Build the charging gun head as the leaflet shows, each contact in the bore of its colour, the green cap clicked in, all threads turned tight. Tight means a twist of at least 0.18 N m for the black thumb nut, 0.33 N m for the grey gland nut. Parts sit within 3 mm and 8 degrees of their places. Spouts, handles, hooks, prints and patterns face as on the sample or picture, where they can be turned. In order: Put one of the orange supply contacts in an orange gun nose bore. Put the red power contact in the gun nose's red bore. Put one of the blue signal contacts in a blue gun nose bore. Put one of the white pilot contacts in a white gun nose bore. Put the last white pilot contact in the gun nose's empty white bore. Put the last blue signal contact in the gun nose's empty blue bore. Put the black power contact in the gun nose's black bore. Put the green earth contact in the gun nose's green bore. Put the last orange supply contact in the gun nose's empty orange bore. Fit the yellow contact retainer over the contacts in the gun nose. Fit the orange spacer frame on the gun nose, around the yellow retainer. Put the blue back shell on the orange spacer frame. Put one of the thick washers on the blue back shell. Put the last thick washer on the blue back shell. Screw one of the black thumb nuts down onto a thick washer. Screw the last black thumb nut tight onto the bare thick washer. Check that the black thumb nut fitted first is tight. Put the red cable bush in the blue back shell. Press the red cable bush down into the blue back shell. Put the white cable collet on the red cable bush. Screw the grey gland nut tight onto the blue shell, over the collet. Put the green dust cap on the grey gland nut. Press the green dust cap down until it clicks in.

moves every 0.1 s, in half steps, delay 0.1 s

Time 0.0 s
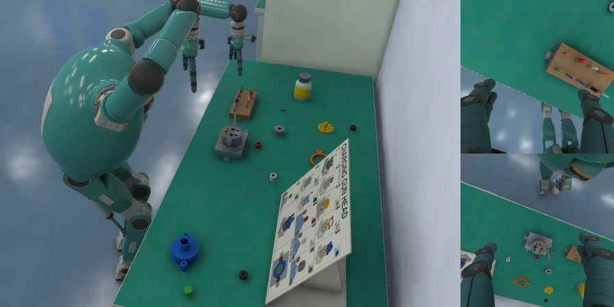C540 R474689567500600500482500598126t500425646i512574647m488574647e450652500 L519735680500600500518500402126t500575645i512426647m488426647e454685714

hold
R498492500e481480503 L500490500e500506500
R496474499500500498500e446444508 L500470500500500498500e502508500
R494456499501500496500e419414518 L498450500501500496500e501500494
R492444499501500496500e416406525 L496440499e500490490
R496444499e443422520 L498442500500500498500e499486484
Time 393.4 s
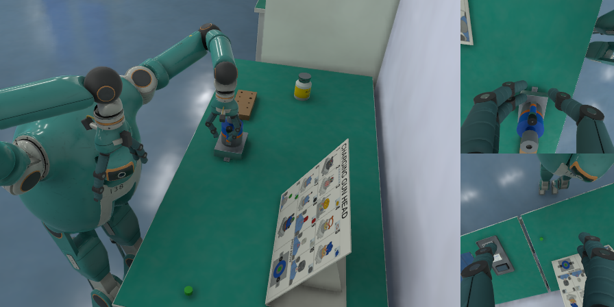C540 R442673427500600500549500587126t500425646i512574647m488574647e372627404 L502726529500600500401500515030t500525645i512477646m488477646e496675603

L477518392t500491498i500508498m500508498
L475520392t500503501i500497501m500497501
L475520392i500497501m500497501
L477520392500498500500
L477520392
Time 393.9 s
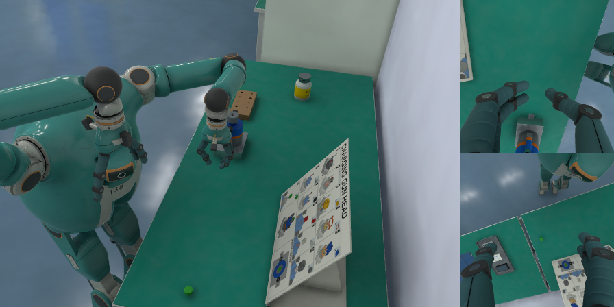C540 R442672427500600500549500587126t500425646i512574647m488574647e372627405 L496732496500600500401500513028t500523645i512478646m488478646e512686571

L475520392
L477520392
L477520392498498500500
L477520392
L477520392
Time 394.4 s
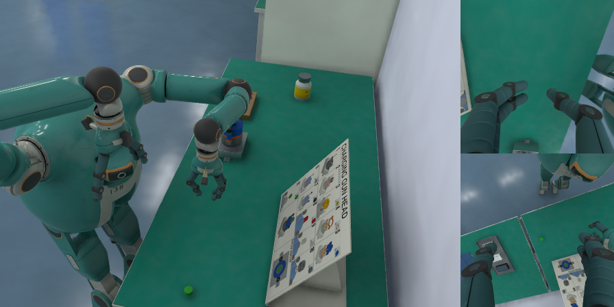C540 R442672427500600500549500587126t500425646i512574647m488574647e372627405 L489737467500600500401500512029t500524645i512477646m488477646e513691539

L477520392
L477520394
L477520392498498500500e457498403
L477520392
L477518392
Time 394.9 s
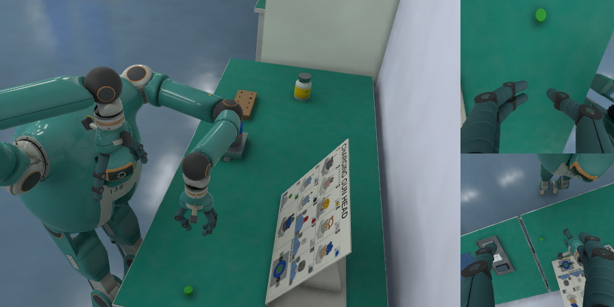C540 R441672427500600500549500587126t500425646i512574647m488574647e371626405 L483743438500600500401500511029t500524645i512477646m488477646e503692512

L475522392500498500500
L479520392
L478522396
L482536419
L490552445
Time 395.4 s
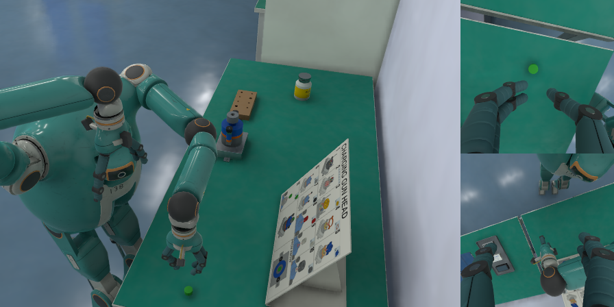C540 R441672427500600500549500587126t500425646i512574647m488574647e372626405 L478749414499600501401499510029t500524645i512477646m488477646e481693487

L497552471
L500540490
L500520498
L500506500
hold
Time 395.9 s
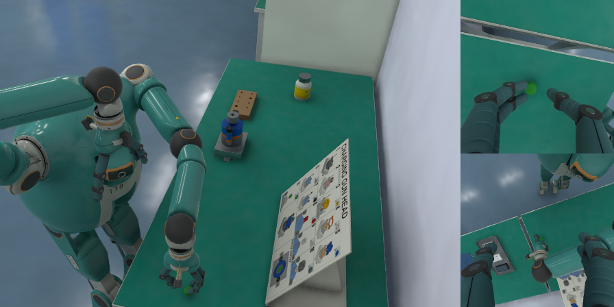C540 R441672427500600500549500587126t500425646i512574647m488574647e372626405 L477758410500600500401500510029t500524645i512477646m488477646e476697484

hold
hold
L509504506500498500500
L514508511
L514522511498498500500
L511532506498498500500
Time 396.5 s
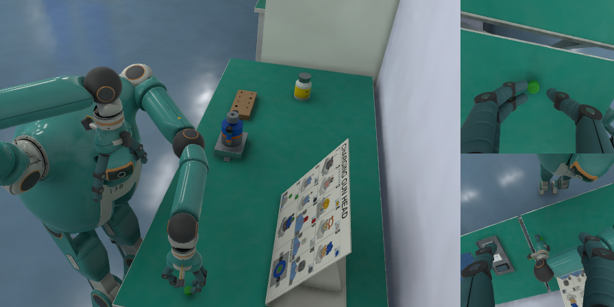C540 R442672427500600500549500587126t500425646i512574647m488574647e372626405 L479760412500600500400500509029t500524645i512477646m488477646e478699486

L506530503500498500500
L500520500
L500510500
hold
hold
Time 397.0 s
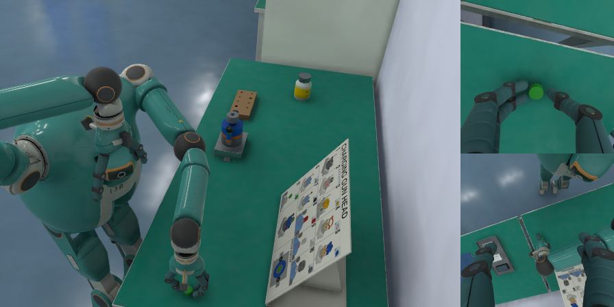C540 R442672427500600500549500587126t500425646i512574647m488574647e372626405 L480765412500600500400500508029t500524645i512477646m488477646e478701486

Lt500497500i500504500m500504500
Lt500496500m500505500
Li500504500
Lt500496500i500505500m500505500
Lt500496500m500505500
Li500504500m500505500
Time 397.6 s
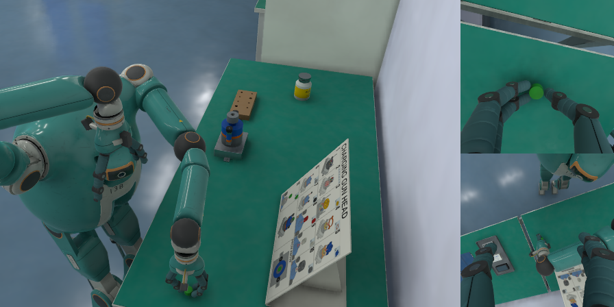C540 R442672427500600500549500587126t500425646i512574647m488574647e372626405 L480765412500600500400500508018t500518645i512483646m488484647e478701486

Lt500496500i500505500m500505500
Lt500501500i500502500m500499500
Lt500496499i500503499m500503499
Lt500491496i500506497m500507497
Lt500488496i500507497m500509497
Lt500492497i500505498m500507498
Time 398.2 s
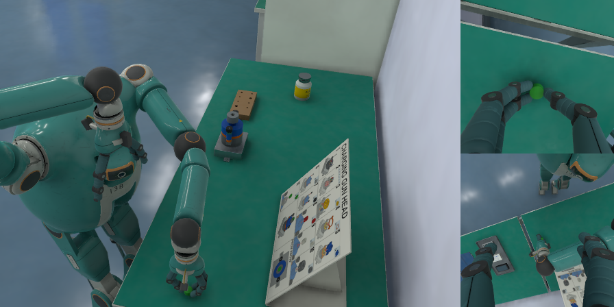C540 R442673427500600500549500587126t500425646i512574647m488574647e372626405 L480765412500600500400500508014t500517645i512485646m488486646e478701486

Lt500492497i500506498
hold
Lm500507497
L500498500
L500484500
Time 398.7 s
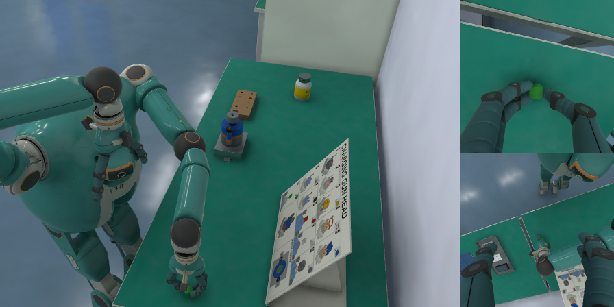C540 R442672427500600500549500587126t500425646i512574647m488574647e372626405 L480765412500600500400500508014t500516645i512485646m488486647e478701486

L500464500e508474499
L502434500
L503410507
L508410536
L512428569500502500500
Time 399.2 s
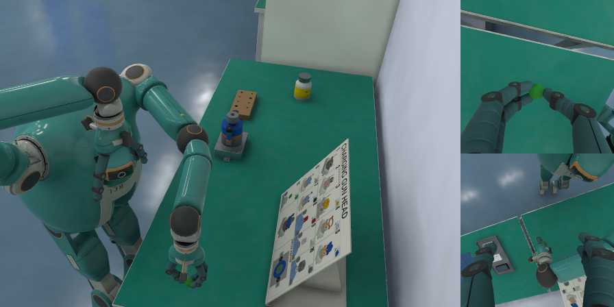C540 R441672427500600500549500587126t500425646i512574647m488574647e372626405 L481749413500600499400500508014t500516645i512485646m488486646e484692490

L520448593t500491497i500507498e583482580
L521460606t500490496i500508497m500508497
L521468609t500489496i500509497m500510497
L522474612t500488496
L523476610504502501500
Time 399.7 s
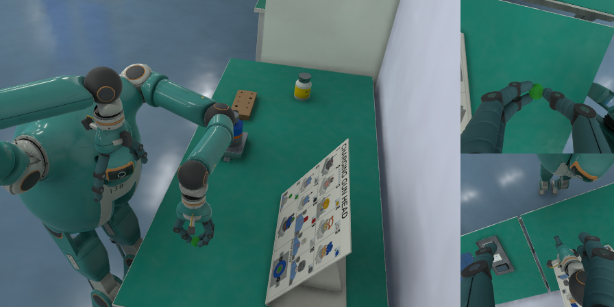C540 R442673427500600500549500587126t500425646i512574647m488574647e372626405 L486736439501600499400501509013t500516645i512485646m488486646e504689514

L522478612m500510496e543488597
L520480611e537468606
L522480612e529466611
L522480612e520478611
L520484611502502502500
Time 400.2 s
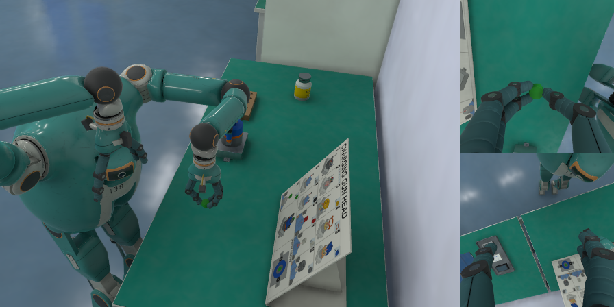C540 R441672427500600500549500587126t500425646i512574647m488574647e371626405 L492730469501600500401501510013t500516645i512485646m488486647e513683542

L522486612
L523484610
L522484612
L520486611
L523486610500502500500
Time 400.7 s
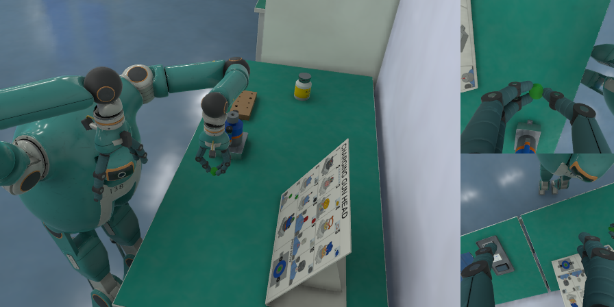C540 R442672427500600500549500587126t500425646i512574647m488574647e372626405 L497726500500600500401500511013t500516645i512485646m488486647e511680575

L523486610
L523484610
L520484611502500500500
L520484611
L523484610
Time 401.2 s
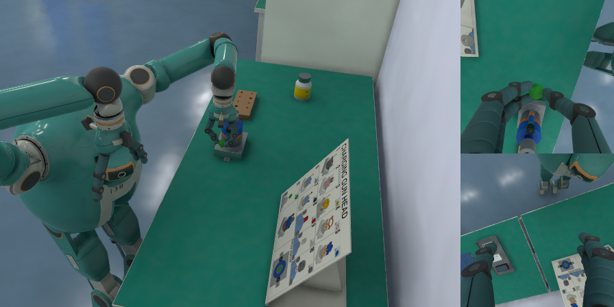C540 R442672427500600500549500587126t500425646i512574647m488574647e372626405 L503722530500600500401500512013t500516645i512485646m488486647e492671606

L523484610
L523486610500502500500
L523486610
L523486610
L519498599e426470517
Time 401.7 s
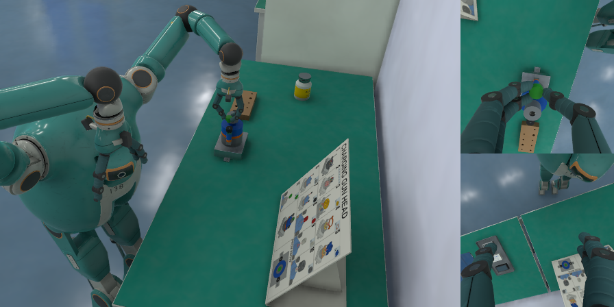C540 R441672427500600500549500587126t500425646i512574647m488574647e372626405 L509718560500600500401500513013t500516645i512485646m488486647e462655620

L516512580
L511522549
L505528519
L502518502
L500506500
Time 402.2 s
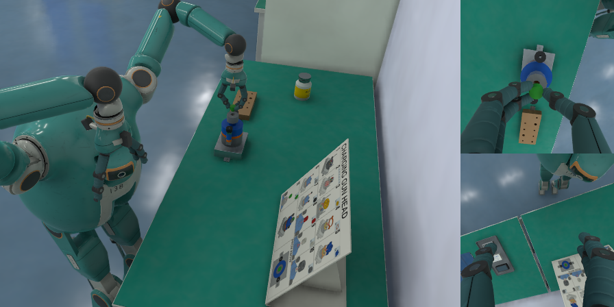C540 R442673427500600500549500587126t500425646i512574647m488574647e372626405 L512722574500600500401500513013t500516645i512485646m488486647e456652621

hold
hold
hold
L500502500
L500504500
L502506500
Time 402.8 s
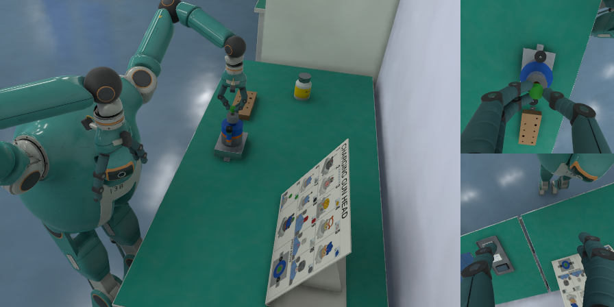C540 R442672427500600500549500587126t500425646i512574647m488574647e372626405 L512722574500600500401500513013t500516645i512485646m488486647e456652622

L502508500
L500508502
L500508500
L500506500
L500504500
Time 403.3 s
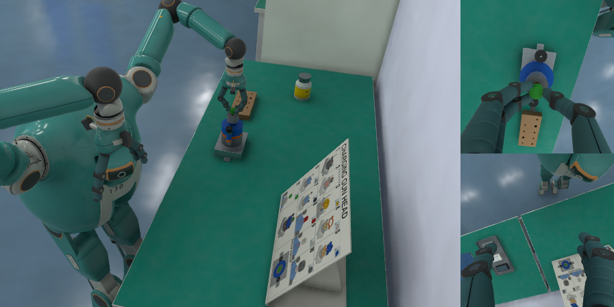C540 R441672427500600500549500587126t500425646i512574647m488574647e372626405 L512724574500600500401500513013t500516645i512485646m488486647e456653621

L500504500
L500506500
L500506500
L500506500
L500506500
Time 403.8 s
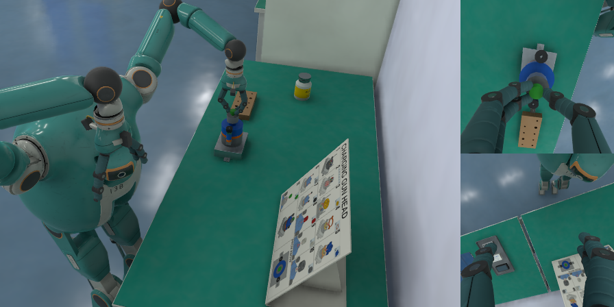C540 R441672427500600500549500587126t500425646i512574647m488574647e372626405 L512726574500600500401500513013t500516645i512485646m488486646e456653621

hold
L500504500
hold
L500504500
hold
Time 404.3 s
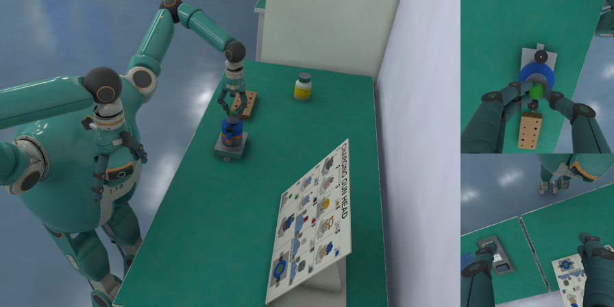C540 R441672427500600500549500587126t500425646i512574647m488574647e372626405 L512727574500600500401500513013t500516645i512485646m488486646e457653621

L500502500
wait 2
Lt500494498i500504499m500505499
Lt500501500i500501500m500501500
Lt500502500i500498500m500498500
Lt500503500i500497500m500497500
Lt500503500i500496500m500496500
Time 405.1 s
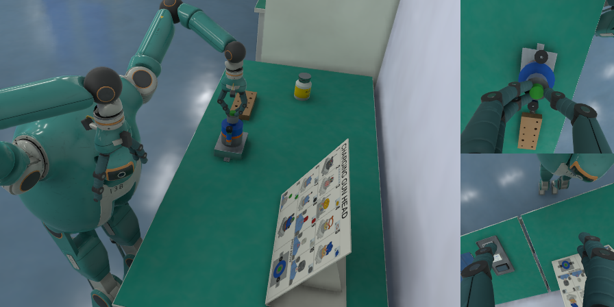C540 R442673427500600500549500587126t500425646i512574647m488574647e372626405 L512727574500600500401500513017t500519645i512484646m488485647e457653621

Lt500503500i500496500m500496500
Lt500502500m500496500
Lm500496500
hold
hold
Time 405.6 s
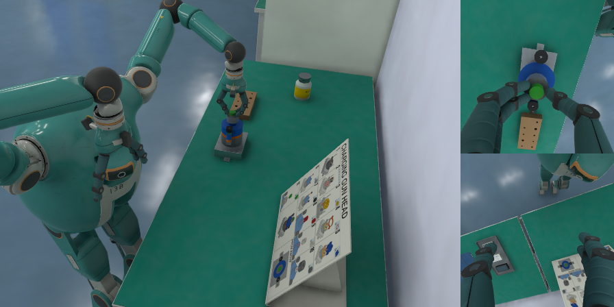C540 R441672427500600500549500587126t500425646i512574647m488574647e372626405 L512727574500600500401500513024t500521645i512480646m488480646e457653621

Lm500498500
hold
Lm500499500
Lm500501500
hold
L500494500t500501500i500499500m500499500
L500482500
L510474500i500499500
L527474497i500499500
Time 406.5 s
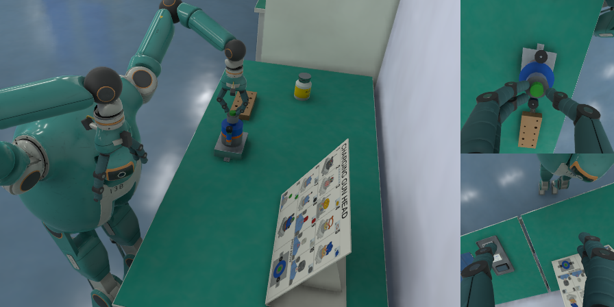C540 R441672427500600500549500587126t500425646i512574647m488574647e372626405 L513724575500600500401500513026t500522645i512479646m488479646e456653621

L534484494
L527500497
L514506499
hold
L500500500
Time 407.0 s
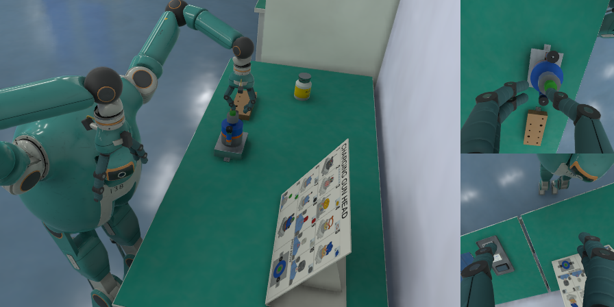C540 R442672427500600500549500587126t500425646i512574647m488574647e372626405 L518722574500600500401500513026t500522645i512479646m488478646e461655621

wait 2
L500502500
L500506500
L500508500
L500506500
L500506500
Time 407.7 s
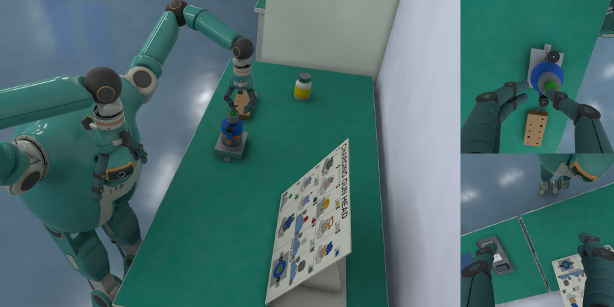C540 R441672427500600500549500587126t500425646i512574647m488574647e372626405 L518724574500600500401500513026t500522645i512479646m488478646e462655621

L500506500
L500506500
L500508500t500501500
L502510500
L502512500t500502501
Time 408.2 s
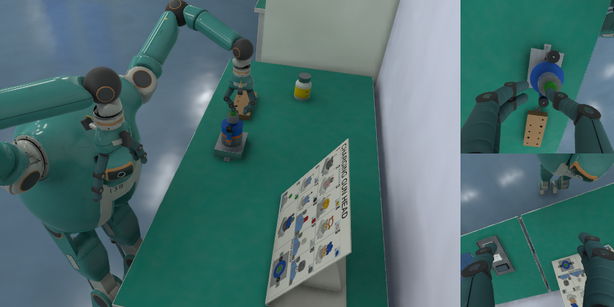C540 R441673427500600500549500587126t500425646i512574647m488574647e372626405 L518724574500600500401500513025t500521645i512479646m488478646e462655620

L500512500
L500514500
hold
L502518500t500503502
L502520500
L502522500
L502524500t500504503
L502526500
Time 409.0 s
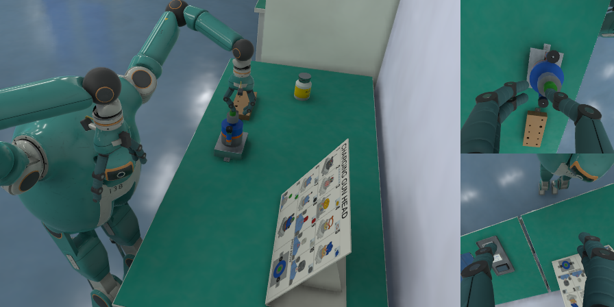C540 R441673427500600500549500587126t500425646i512574647m488574647e372626405 L518724574499600501401499513025t500520644i512479646m488478646e462655620

L502528500t500505503
L502530500t500506504
hold
Lt500507504
hold
R506500501 L504502501500500500500t500508504
hold
L502504500499500496500t500508503
R498498502
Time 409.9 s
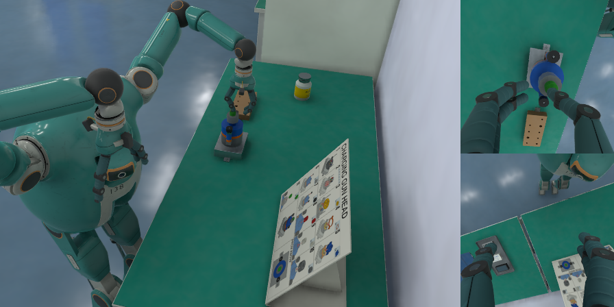C540 R442673427500600500549500587126t500425646i512574647m488574647e372626405 L519724574498600501401498513029t500525647i512479646m488478646e463655620

Lt500504501
Lt500504501
L500504500
L498488500498500498500
L498462500t500503500
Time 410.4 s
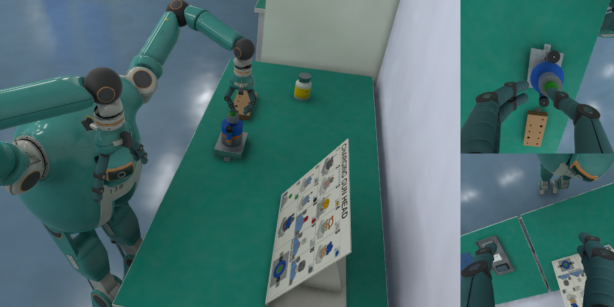C540 R442673427500600500549500587126t500425646i512574647m488574647e372626405 L518722574500600500401500513031t500527648i512479646m488478646e462655620

L500426500t500498498
L500408500t500501498i500495500m500495500
L500408500t500509498i500486500m500487500
L502424500t500513499i500484500m500484500
L502448500
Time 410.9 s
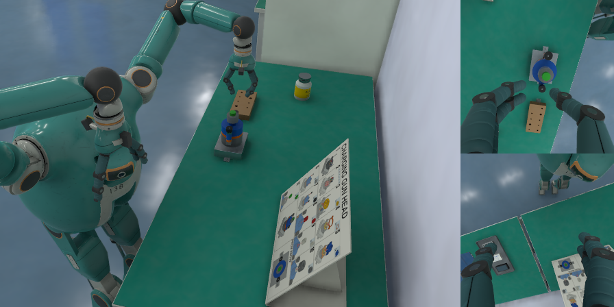C540 R442673427500600500549500587126t500425646i512574647m488574647e372626405 L518701574501600499401501513047t500533646i512469647m488469647e461654620

L500470500
L500488500
L500498500
hold
hold
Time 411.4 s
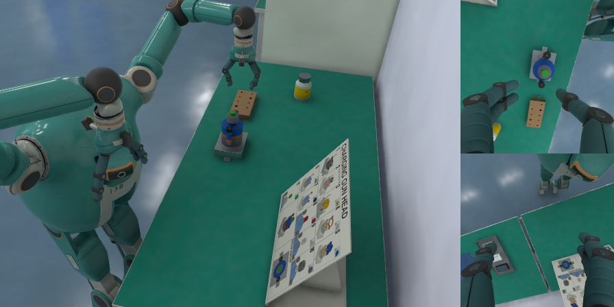C540 R442673427500600500549500587126t500425646i512574647m488574647e372626405 L518697574500600499401500513059t500539645i512463646m488462646e462655620

hold
hold
hold
hold
hold
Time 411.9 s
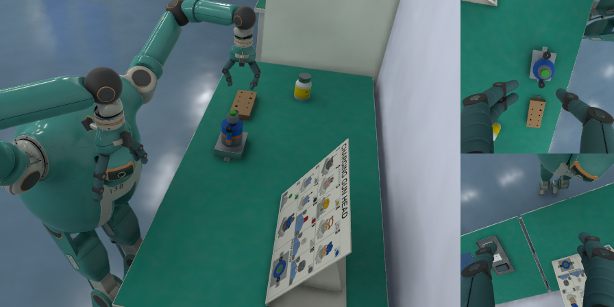C540 R442673427500600500549500587126t500425646i512574647m488574647e372626405 L518697574500600499401500513059t500539645i512462646m488462646e462655620

done
